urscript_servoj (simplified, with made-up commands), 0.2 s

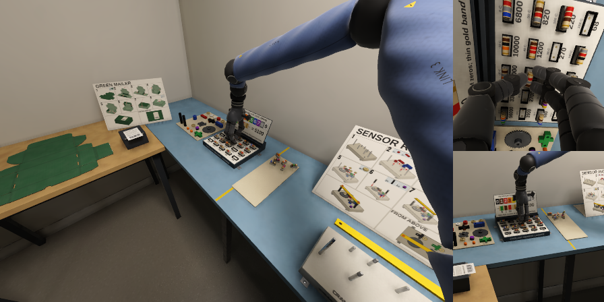R joints 119 3 -128 79 -58 38 23, 854 81 65, -6 3 -100, -81 58 6, 3, tips 0 -12 175, 15 15 177, -15 12 177. Torso joints 532. Camera 142 12 539, 77 13 -62, 16 -99 0
servoj([2.0776, 0.0458, -2.2402, 1.3844, -1.0057, 0.6692, 0.3998])
rq_move(249)
set_thumb([0.000, -0.012, 0.175])
set_index([0.015, 0.015, 0.177])
set_middle([-0.015, 0.012, 0.177])
set_torso([0.532])

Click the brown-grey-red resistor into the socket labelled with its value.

servoj([2.0734, 0.0456, -2.2505, 1.3714, -0.9888, 0.6956, 0.3347])
rq_move(255)
set_thumb([0.000, 0.009, 0.165])
set_index([0.015, -0.002, 0.170])
set_middle([-0.015, -0.005, 0.169])
